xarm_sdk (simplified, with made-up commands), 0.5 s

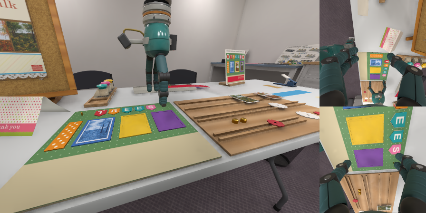R 457 -85 845, 0 1 -100, 100 0 0, 103, tips 0 -60 146, 12 60 147, -12 59 147. L 399 295 1044, 1 0 -100, 100 0 1, 67, tips 0 43 146, 12 -41 146, -12 -41 146. Base. Head -14 24. Camera 183 -23 927, 89 -23 -41, -25 -97 0
right.set_servo_cartesian([456.7, -84.9, 845.3, 179.9, -0.4, 89.9])
right.set_gripper_position(692)
right.move_thumb(0.0, -60.3, 145.6)
right.move_index(11.5, 59.7, 147.2)
right.move_middle(-11.5, 59.2, 147.1)
left.set_servo_cartesian([398.8, 294.6, 1044.4, 179.7, 0.0, 89.9])
left.set_gripper_position(451)
left.move_thumb(0.0, 42.7, 145.7)
left.move_index(11.5, -41.3, 146.3)
left.move_middle(-11.5, -41.3, 146.4)
base.move(0.0, 0.0, 0.0)
head.move(-14.3, 24.0)

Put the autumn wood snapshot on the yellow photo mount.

right.set_servo_cartesian([473.1, -231.5, 845.7, 180.1, -0.2, 89.9])
right.set_gripper_position(695)
right.move_thumb(0.0, -60.5, 145.6)
right.move_index(11.5, 60.1, 147.1)
right.move_middle(-11.5, 59.6, 147.1)
left.set_servo_cartesian([398.7, 294.5, 1044.6, 179.7, -0.1, 89.9])
left.set_gripper_position(455)
left.move_thumb(0.0, 43.1, 145.6)
left.move_index(11.5, -41.7, 146.3)
left.move_middle(-11.5, -41.6, 146.4)
